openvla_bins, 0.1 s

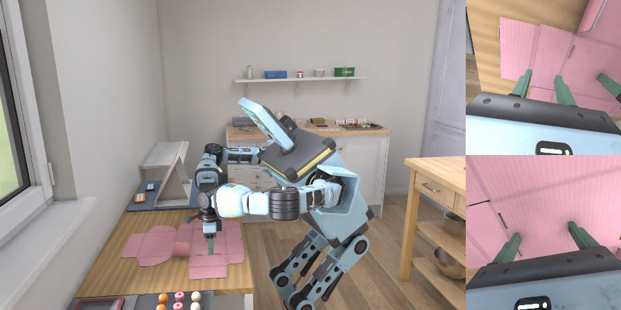R -107 354 1542, 1 96 27, 6 27 -96, 95. L -86 360 1331, 1 96 27, -6 -27 96, 46. Base. Camera 1567, -3 -96 -27

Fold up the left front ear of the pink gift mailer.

128 128 128 128 128 128 223 146 135 120 128 128 128 106 128 128 128
